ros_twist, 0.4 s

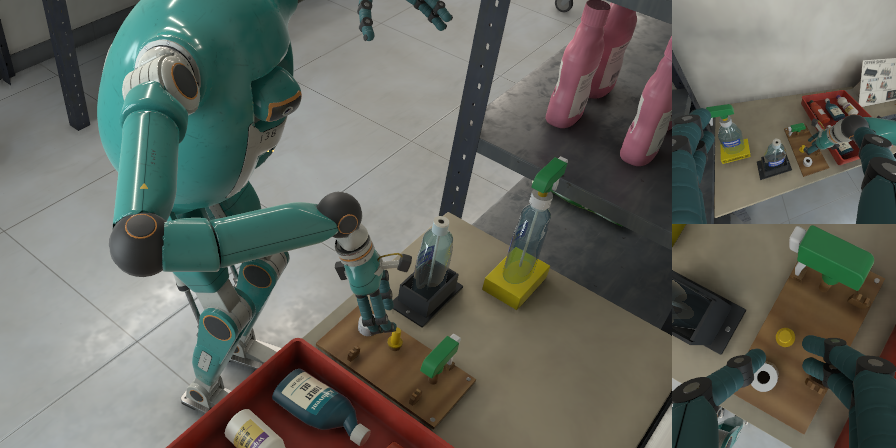R 510 -302 90, 39 11 -91, 25 -97 -1, 33, tips 0 -26 145, 12 25 146, -12 25 146. L 406 -46 494, 71 -56 -42, -60 -80 5, 126, tips 0 75 145, 12 -74 147, -12 -74 147. Base. Camera 723 -1152 1090, -26 69 -68, 92 40 6

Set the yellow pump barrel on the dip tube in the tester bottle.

right_twist: {linear: {x: 0.013, y: 0.005, z: -0.029}, angular: {x: 0.00, y: 0.00, z: -0.01}}
right_gripper: {position: 0.033}
right_thumb: {thumb_x: 0.000, thumb_y: 0.000, thumb_z: 0.000}
right_index: {index_x: 0.000, index_y: 0.000, index_z: 0.000}
right_middle: {middle_x: 0.000, middle_y: 0.000, middle_z: 0.000}
left_twist: {linear: {x: 0.000, y: 0.000, z: 0.000}, angular: {x: 0.00, y: 0.00, z: 0.00}}
left_gripper: {position: 0.126}
left_thumb: {thumb_x: 0.000, thumb_y: 0.000, thumb_z: 0.000}
left_index: {index_x: 0.000, index_y: 0.000, index_z: 0.000}
left_middle: {middle_x: 0.000, middle_y: 0.000, middle_z: 0.000}
cmd_vel: {linear: {x: 0.000, y: 0.000}, angular: {z: 0.000}}
